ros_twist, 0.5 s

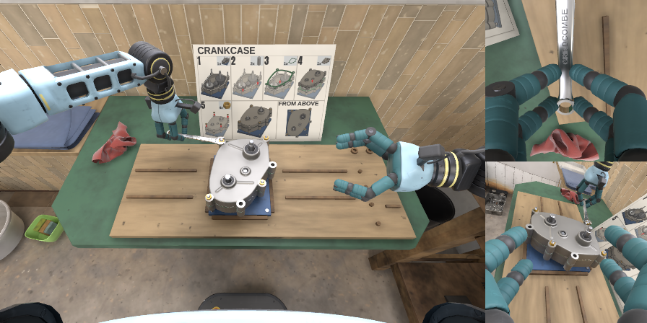R 366 -190 253, 26 93 -27, 93 -16 34, 70, tips 18 -43 129, 19 43 130, -19 43 129, -19 -43 130. L 561 191 121, 1 0 -100, -98 20 -1, 6, tips 19 10 130, 19 -12 130, -19 -14 131, -19 14 131. Base. Head 0 55. Camera 126 0 606, 57 0 -82, 0 -100 0

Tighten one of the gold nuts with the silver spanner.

right_twist: {linear: {x: 0.000, y: -0.001, z: 0.000}, angular: {x: 0.00, y: 0.00, z: 0.00}}
right_gripper: {position: 0.070}
right_thumb: {thumb_x: 0.000, thumb_y: 0.000, thumb_z: 0.000}
right_index: {index_x: 0.000, index_y: 0.000, index_z: 0.000}
right_middle: {middle_x: 0.000, middle_y: 0.000, middle_z: 0.000}
right_ring: {ring_x: 0.000, ring_y: 0.000, ring_z: 0.000}
left_twist: {linear: {x: -0.006, y: 0.024, z: 0.001}, angular: {x: 0.00, y: 0.00, z: 0.02}}
left_gripper: {position: 0.000}
left_thumb: {thumb_x: 0.000, thumb_y: 0.000, thumb_z: 0.000}
left_index: {index_x: 0.000, index_y: 0.000, index_z: 0.000}
left_middle: {middle_x: 0.000, middle_y: 0.000, middle_z: 0.000}
left_ring: {ring_x: 0.000, ring_y: 0.000, ring_z: 0.000}
cmd_vel: {linear: {x: 0.000, y: 0.000}, angular: {z: 0.000}}
head: {pan: 0.00, tilt: 0.00}
